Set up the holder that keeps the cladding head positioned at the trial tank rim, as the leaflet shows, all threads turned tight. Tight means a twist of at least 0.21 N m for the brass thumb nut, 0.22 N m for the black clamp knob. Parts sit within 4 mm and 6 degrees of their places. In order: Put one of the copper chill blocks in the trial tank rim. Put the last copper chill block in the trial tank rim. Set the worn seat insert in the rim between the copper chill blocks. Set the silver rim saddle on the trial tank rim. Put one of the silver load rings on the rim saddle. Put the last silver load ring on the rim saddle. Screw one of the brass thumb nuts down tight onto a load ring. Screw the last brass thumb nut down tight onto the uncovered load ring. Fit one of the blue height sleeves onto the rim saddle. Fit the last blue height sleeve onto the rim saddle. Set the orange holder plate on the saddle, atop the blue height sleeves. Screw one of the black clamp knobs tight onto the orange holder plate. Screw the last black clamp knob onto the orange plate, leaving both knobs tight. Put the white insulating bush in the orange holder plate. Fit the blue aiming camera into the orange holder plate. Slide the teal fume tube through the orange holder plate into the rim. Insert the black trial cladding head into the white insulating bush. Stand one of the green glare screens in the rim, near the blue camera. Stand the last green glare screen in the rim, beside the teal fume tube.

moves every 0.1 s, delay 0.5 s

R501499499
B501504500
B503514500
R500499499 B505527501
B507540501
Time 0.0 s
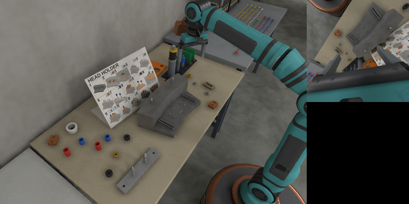C546 R550654470500600500406500467110

B509550501
B511557501
B512561502
B511561502
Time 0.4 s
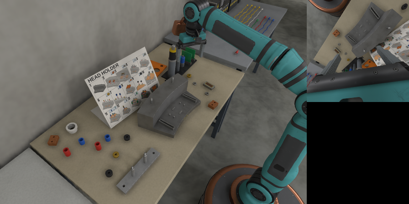C546 R547654469500600500406500467110

B511558501
B510551501
B508542501
B505530501
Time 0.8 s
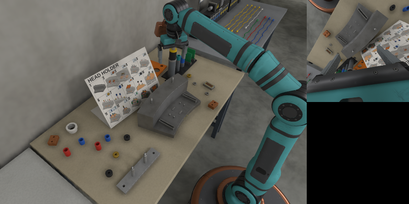C546 R524654465500600500406500466110

B503517501
hold
hold
hold
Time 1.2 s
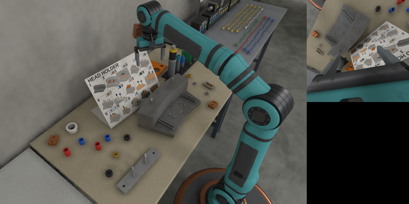C546 R499654461500600500406500466110

hold
R500493499
R499485498500498500500
R493479495500494500500
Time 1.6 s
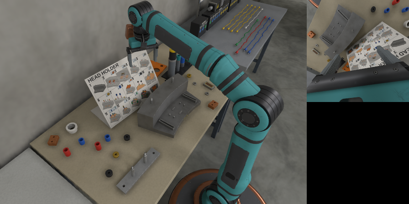C546 R493654460500600500406500466110

R484478492501488500500
R471488487501480501500
R460500482501472501493
R450516478501465501500
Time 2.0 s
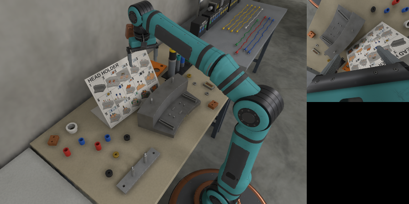C546 R493653460500600500406500466110

R443527475501461501487
R440536473500459501500
R439540473500458502488
R440542473500458502500
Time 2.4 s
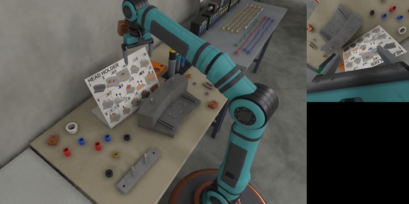C546 R486647457500600501413500451110

R440542473500459502487
R440542472500459502500
R439542472500459503490
R440542472499458503500
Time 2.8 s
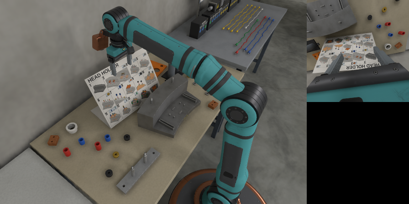C546 R466657449499600501444501417081

R440542473499458502500
R440542473499458502500
R439542473499458502500
R439542472498458502500
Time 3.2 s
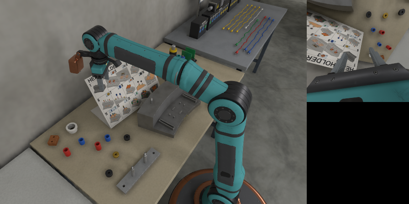C546 R445672439497600501491501400057

R440542472498459502500
R440542473498459502500
R441542472498459502500
R442543473498459501500
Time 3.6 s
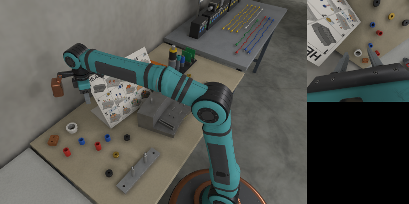C546 R424686430496600498540500408056

R445545474499461501500
R450545477499465501500
R458544480499470501500
R469541485499478501500
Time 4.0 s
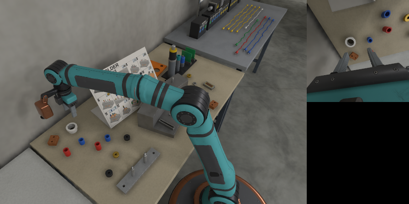C546 R403701421496600494579500439056

R478538489499484501500
R488529494
R495520497499496500500
R500510498
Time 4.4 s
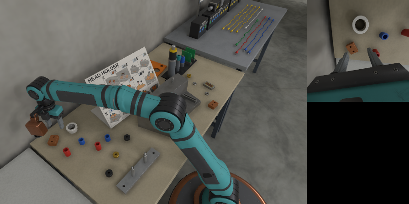C546 R384717412499600491598500480056

R501504499
hold
hold
hold
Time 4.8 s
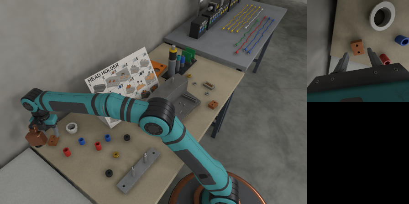C546 R376730409500600490600500499056

hold
hold
R502497499
R502496499
hold
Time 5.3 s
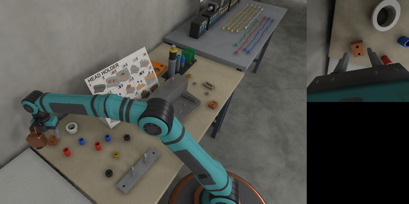C546 R376732409500599490600500499056

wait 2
R501502499
R501506498501501501500
R501512497
R501514498
R502512499
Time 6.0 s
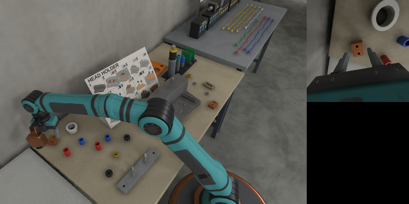C546 R376731409500599490600500499056

R501509499
R501504499
R501501499500501500460
R501499500500501500460
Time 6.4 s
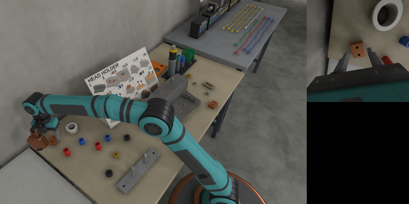C546 R376734408500600490600500498056

R501498500500500500460
R501498500500500500490
R501497500500500500490
R502491499500500500490
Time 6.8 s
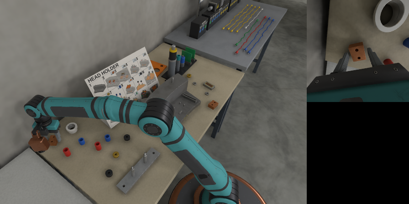C546 R376738408499600490600500498056

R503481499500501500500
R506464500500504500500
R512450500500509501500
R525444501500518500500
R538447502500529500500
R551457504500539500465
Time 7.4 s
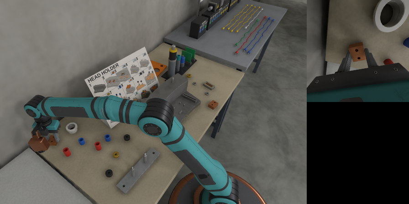C546 R376738408500600490600500498040

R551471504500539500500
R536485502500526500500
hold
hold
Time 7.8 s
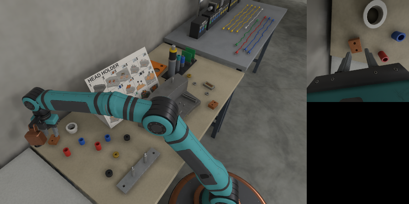C546 R380724408498600490599500488035

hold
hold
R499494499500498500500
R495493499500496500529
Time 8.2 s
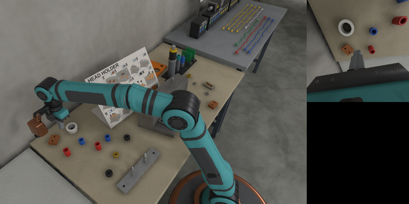C546 R396712410494600492586500448000

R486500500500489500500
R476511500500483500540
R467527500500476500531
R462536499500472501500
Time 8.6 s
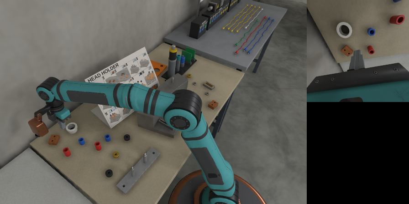C546 R396713409495600492584500446000

R465540499500473501500
R472537499500478501500
R482529500500486500500
R491521500500493500500
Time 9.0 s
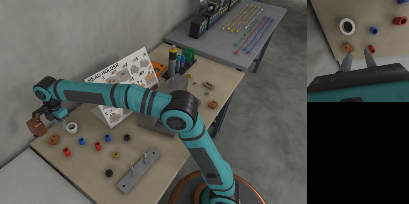C546 R392713410496600491590500456044

R497511500
hold
hold
hold
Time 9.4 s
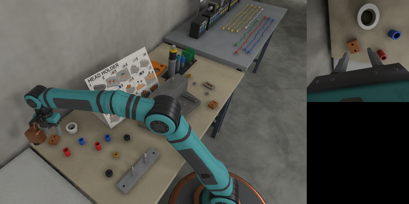C546 R380726409498600490599500485057

R501503499500499500500
R500507499
R500511499
R500513499
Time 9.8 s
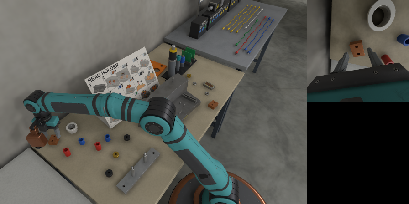C546 R377732410499600490600500491057

R501511499
R501508499
R501504500
R501501500500500500460
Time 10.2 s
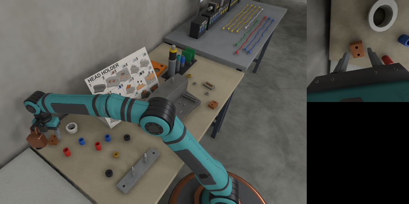C546 R377734409499599490600500492057

R501499500500500500460
R501498499500500500460
R501498499500500500490
R501497499500500500490
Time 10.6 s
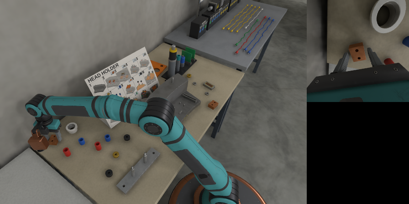C546 R377738409499599490600500492057

R502491499500500500490
R502482500
R506465500500503501500
R512451501500508501500
R525443501500519500500
R539445502500529500500
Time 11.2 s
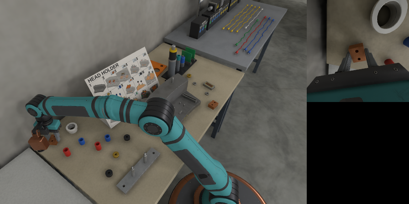C546 R377738409499599490600500492040

R551455503500538500500
R559466504500544500500
R562478504500547500500
R564486504500548500500
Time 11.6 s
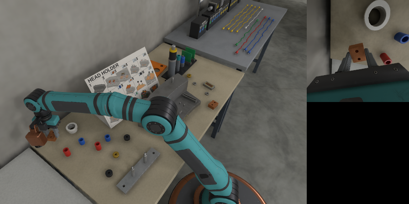C546 R379727409498599490599500487040

R564490505500549500500
R563492506500549500500
R562492506500549500500
R561492506501549500500
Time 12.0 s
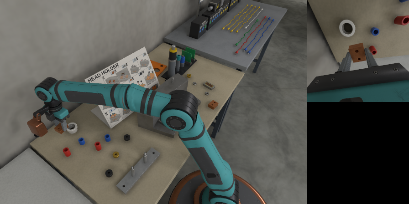C546 R396713411494599492583500444040

R561491507501549500500
R560491507500549500500
R559492508500549500500
R557492509500549500500
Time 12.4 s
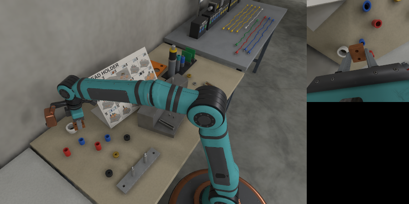C546 R417711413490599496538500407040

R556492510500549500500
R555492510500549500500
R555492511501549499500
R554492511501549499500
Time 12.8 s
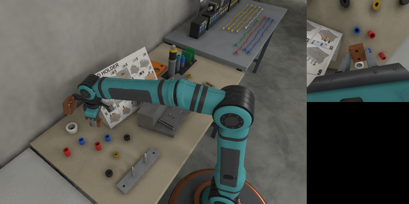C546 R438709415490599502479500402040

R553492511500549499500
R552491511500549500500
R550491511500549500500
R549492512500549499500
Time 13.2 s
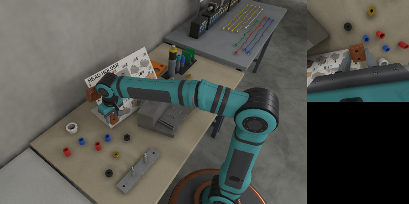C546 R457707419492599507428499430040

R548492513500549499500
R547492514500549499500
R546492514500549499500
R544491514500549499500
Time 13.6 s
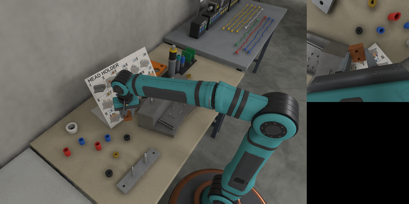C546 R475705423497600510402499483040

R543492514500549499500
R541492515500549499500
R540492516500549499500
R539492516500549500500
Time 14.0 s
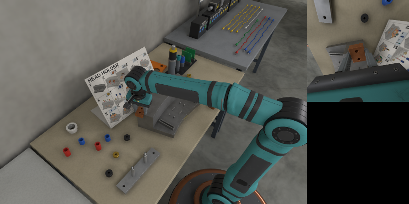C546 R492703427503600509409499541040

R538493517500549500500
R537495517500549500500
R536503517500549499500
R535512517499548499500
